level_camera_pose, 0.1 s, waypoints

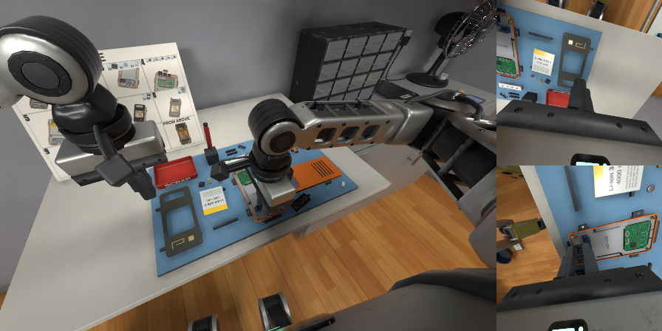R 36 356 207, 0 100 0, -39 0 92, 16. L -178 266 182, 0 100 0, -92 0 -40, 0. Base. Head -15 47. Camera 406, 0 74 68, 100 0 0
R509589302500600500461500592016 L455566295500600500408500460000 B500500500 E500500

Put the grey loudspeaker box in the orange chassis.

R508589300500600500460500592011 L456567296500600500408500460000 E499500
